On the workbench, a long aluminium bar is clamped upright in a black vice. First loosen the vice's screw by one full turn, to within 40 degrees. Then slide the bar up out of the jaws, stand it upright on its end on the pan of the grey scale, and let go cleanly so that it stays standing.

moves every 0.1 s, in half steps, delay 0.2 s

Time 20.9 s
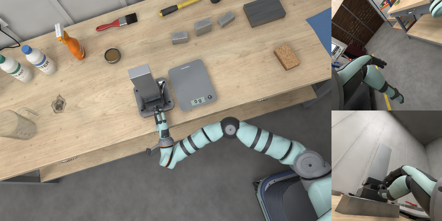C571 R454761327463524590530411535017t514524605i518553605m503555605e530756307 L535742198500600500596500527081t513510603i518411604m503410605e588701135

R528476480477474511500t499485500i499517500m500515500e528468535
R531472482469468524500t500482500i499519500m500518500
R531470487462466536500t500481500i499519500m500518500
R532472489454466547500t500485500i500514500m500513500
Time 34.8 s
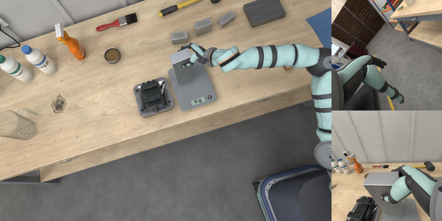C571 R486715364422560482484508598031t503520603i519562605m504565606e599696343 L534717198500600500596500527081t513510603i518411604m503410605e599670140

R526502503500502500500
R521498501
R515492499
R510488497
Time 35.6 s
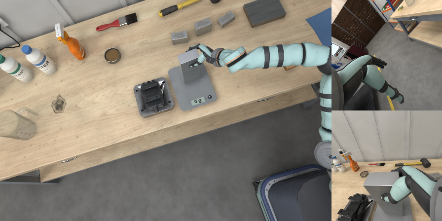C571 R492721367422560483485509598031t502520603i519562605m504566606e605693342 L534717198500600500596500527081t513510603i518411604m503410605e599670140

R510492497
R510496497
R509498496
R507496496
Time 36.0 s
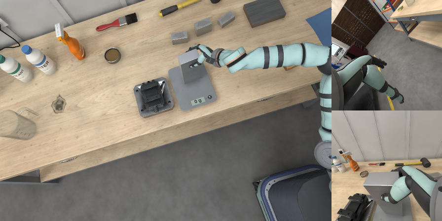C571 R492722367422560483485509598031t502520603i519562605m504566606e605693342 L534717198500600500596500527081t513510603i518411604m503410605e599670140

R508494498
R507496501
R506498504
R504500505
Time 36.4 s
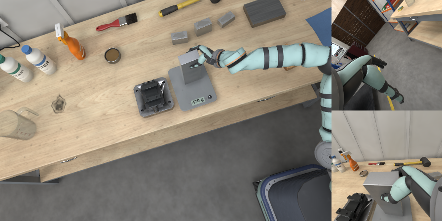C571 R492724367422560483485509599031t503520603i519562605m504566606e605693342 L534717198500600500596500527081t513510603i518411604m503410605e599670140

R503500505
R502500504
R502500504
R503500501t510538482m499486495
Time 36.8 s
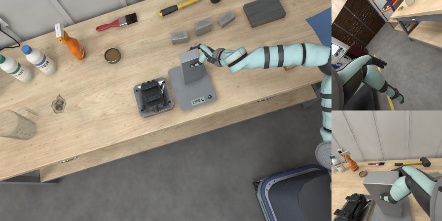C571 R493724368422560483485509598031t505520603i520562605m505565606e605693342 L535717198500600500596500527081t513510603i518411604m503410605e598670140

hold
hold
R504490500500500500500
Rt508538483
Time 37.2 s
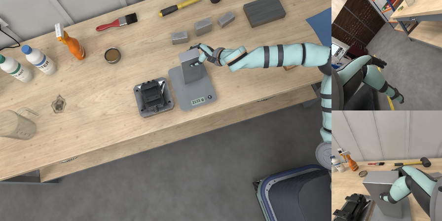C571 R493724369422560482485509598031t506520604i520562605m504565605e604694342 L535717198500600500596500527081t513510603i518411604m503410605e598670140

hold
hold
hold
R505488497
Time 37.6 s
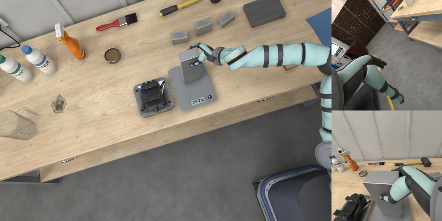C571 R492724369422560482485510598031t505520603i520562605m504565605e605694342 L534717198500600500596500527081t513510603i518411604m503410605e598670140

R506488499
hold
hold
hold
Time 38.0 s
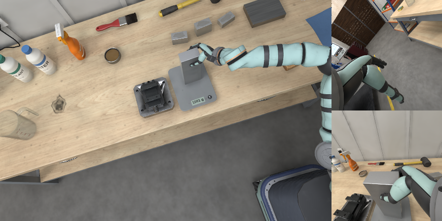C571 R492724369422560482485510598031t504520603i519562605m504565605e605693342 L534717198500600500596500527081t513510603i518411604m503410605e598670140

R507488496
hold
Rt509538483
hold
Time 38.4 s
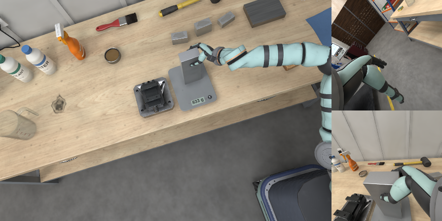C571 R492724369422560482485510598031t504520603i519562605m504565605e605693342 L534717198500600500596500527081t513510603i518411604m503410605e599670140

R508488498t508537484i498477492m501487496
R505494497500500500500t503519495i499489497m500493498
Rt501500500i501500500m499500500
Rt501499500i501501500m500501500
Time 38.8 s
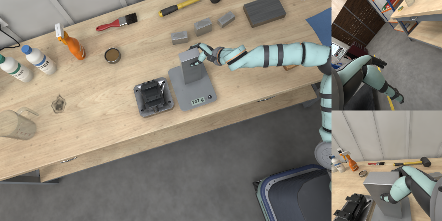C571 R492724369422560482485510598031t504520603i519562605m504565605e605693342 L534717198500600500596500527081t513510603i518411604m503410605e599670140

Rt501499500i500501500m500502500
Rt501499500i500502500m500502500
Rt500497500i500503500m500503500
Rt504488500i499509500m500508500
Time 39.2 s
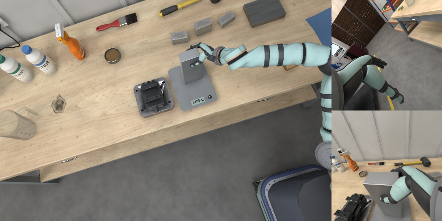C571 R493724369422559482485510598035t504518603i520564605m504567606e605693342 L535717198500600500596500527081t513510603i518411604m503410605e598670140

Rt506485500i498515499m500513499
Rt507484501i498520499m500514500
Rt505490501i498517498m500508500
Rm500502500
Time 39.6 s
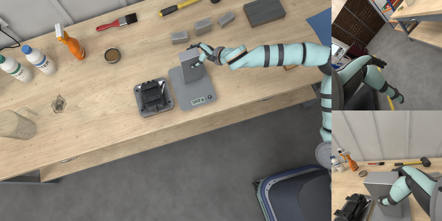C571 R493724369422560482485510598052t507509604i519573605m504575606e605694342 L535717198500600500596500527081t513510603i518411604m503410605e598670140

Rt502499500m500497500
Ri499500500m500496500
Ri500497501
Ri500495501
